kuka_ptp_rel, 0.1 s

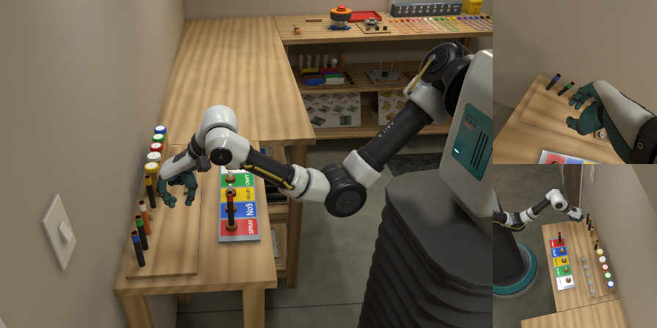R joints 35 -3 91 -12 -90 12, 588 -241 164, 0 0 -100, 97 -26 0, 21, tips 15 29 124, 24 65 125, 6 65 125, -10 41 64, -21 39 57. Torso joints 409. Base. Camera 544 519 784, -12 -81 -57, -99 17 -3

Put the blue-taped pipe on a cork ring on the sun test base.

PTP_REL {A1 3.23, A2 -0.75, A3 -6.72, A4 -0.83, A5 3.31, A6 1.23}
GRIP(21.4)
SET_little({little_x -0.4, little_y -0.3, little_z 1.9})
